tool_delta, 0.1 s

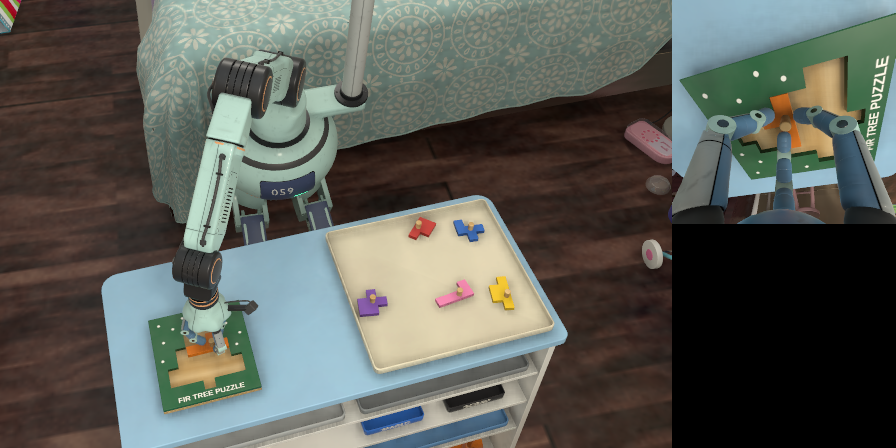R -246 1415 909, 0 100 1, -48 1 -88, 26, tips 0 -21 146, 18 10 146, -18 11 146. Base. Camera 1453, 1 75 66, 100 -1 0

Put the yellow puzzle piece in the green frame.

R501500484500500500504t500498500i502501500m498501500 B500500500
